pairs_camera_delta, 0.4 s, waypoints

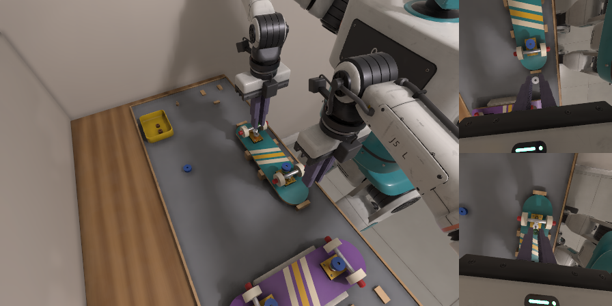R 84 -91 667, 2 61 79, 90 -36 25, 12. L 188 57 513, 2 61 79, 90 -36 25, 17. Base. Camera 588, -2 -61 -79

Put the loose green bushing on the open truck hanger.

R: position x=+1 y=+15 z=+19 rotation rx=+0.0 ry=+0.0 rz=+0.0 grip=-12 | L: position x=+0 y=+0 z=+0 rotation rx=+0.1 ry=-0.3 rz=-0.4 grip=-16 | base forward=+0 left=+0 turn_left=+0.0
